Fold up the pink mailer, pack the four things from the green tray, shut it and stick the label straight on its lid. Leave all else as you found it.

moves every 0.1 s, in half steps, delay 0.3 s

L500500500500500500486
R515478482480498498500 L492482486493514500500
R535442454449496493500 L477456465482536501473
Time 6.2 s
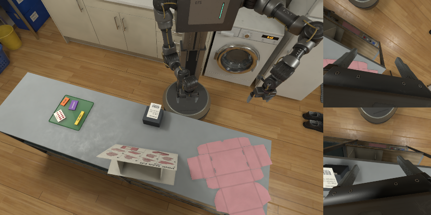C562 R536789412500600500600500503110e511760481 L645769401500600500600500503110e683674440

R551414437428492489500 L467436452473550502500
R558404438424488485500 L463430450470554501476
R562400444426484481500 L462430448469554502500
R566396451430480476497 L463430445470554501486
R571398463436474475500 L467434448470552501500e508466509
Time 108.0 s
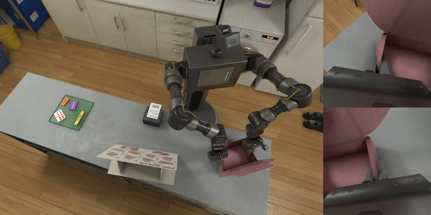C562 R581813310514590459404502472009e518723350 L633807325515589457404502471009e671714375

L502524496
L500526496
R500524496 L500530496e491512493
L500538496
L500540496
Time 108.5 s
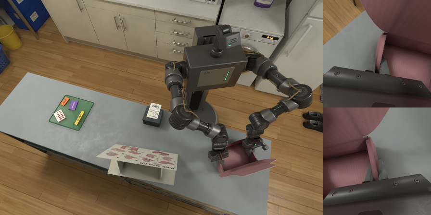C562 R581813310512590458404500472009e519723350 L634809325513589456404499471009e672716375

L500542496
L499538494
L500534493
L500530493495502499508
hold
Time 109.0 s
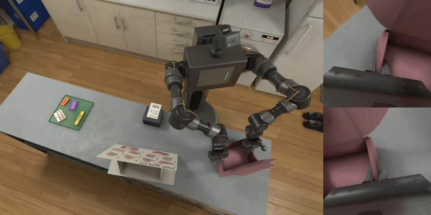C562 R581813310513590458404500472009e519723350 L634813326513590458405500470010e671718374

hold
hold
hold
L499528491494500497500
hold
hold
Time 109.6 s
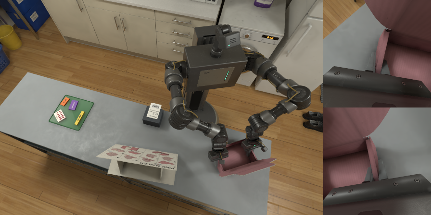C562 R581813310513590458404500472009e519723350 L634813326512590459404500470010e672718374

R500514496497500499504 L500516493497500499504
R501506497500500500500 L501506495500500500500
R499504498 L500504493
hold
hold
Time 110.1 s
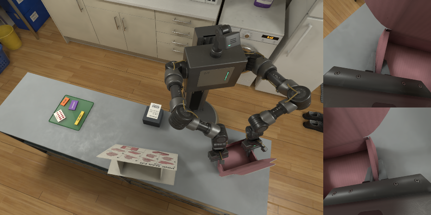C562 R581813310513590458404500472009e519723351 L634813326512591460404500470009e672718374

L499502498
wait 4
R501496497e502490499 L501496497e494492497
R501482497e502476499 L501482497e495478499
R500464500e500462500 L499464498e496464498
R500450504e500454500 L499450503e497454499
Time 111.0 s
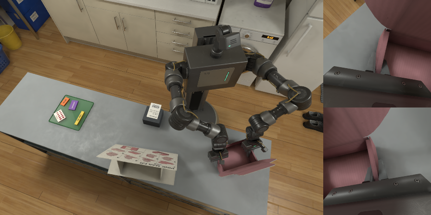C562 R581813310512590458404500472009e519723351 L633813325512591460404500471009e672718374

R500440504e499446503 L501440502e498446501
R501448502e501450502 L500448500e498450501
R500456500e500456500 L500456500e497456499
R500458500e500456500 L499458498e497458499
R500458500e500458500 L499458498e497458499
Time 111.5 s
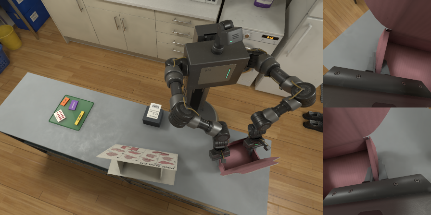C562 R581803309513590458404500472009e519712351 L633803325512591459404500471009e672708375

R499460503e500460500 L500460500e497460499
R499460503e500460500 L500460500e499460498
R501462502e502460499 L500462500e499462498
R501470502e502464499 L502468499e498466497
R501484502e502480499 L500482500e495478496
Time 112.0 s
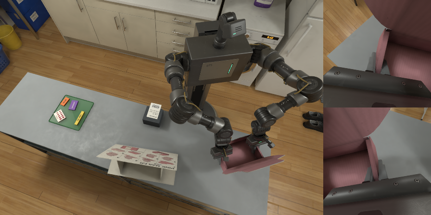C562 R581791309513590458404500472009e519701351 L633792325512591459404500471009e672696375

hold
hold
hold
hold
hold
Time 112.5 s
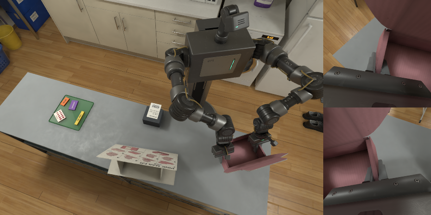C562 R581785310513590458404500472009e519694351 L633785325512591459404500471009e671689374

B499500502
B498500510
B495500521
R504498502 L503500501 B493500533
B490500543
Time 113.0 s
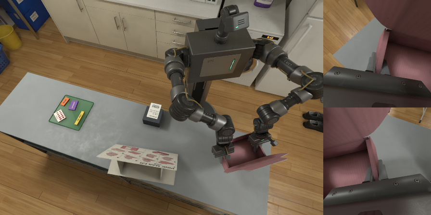C562 R581785310513590458404500472009e519694351 L634785326513591460404500470009e671689375

L505498504 B488499553
R505498504 B486499560
R502498503 B484499567
L500498500 B483499573
L501498502 B482499578
